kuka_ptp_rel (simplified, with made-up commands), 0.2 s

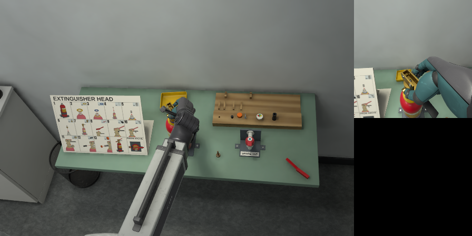R joints 2 84 17 36 -45 5, 673 98 289, 9 62 -78, 98 -18 -3, 29, tips 15 24 122, 24 68 123, 6 68 122, -8 29 64, -17 31 56. Torso joints 708. Base. Camera -91 -357 1557, 48 28 -83, 29 -95 -15

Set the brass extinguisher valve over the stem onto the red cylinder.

PTP_REL {A1 -0.01, A2 0.12, A3 -0.1, A4 -0.08, A5 -0.09, A6 0.11}
GRIP(27.4)
SET_thumb({thumb_x -3.0, thumb_y -15.1, thumb_z 4.0})
SET_index({index_x 1.8, index_y 9.1, index_z 2.0})
SET_middle({middle_x 0.0, middle_y 6.1, middle_z 2.0})
SET_ring({ring_x -0.6, ring_y -0.3, ring_z 1.8})
SET_little({little_x -1.7, little_y 0.0, little_z -0.8})
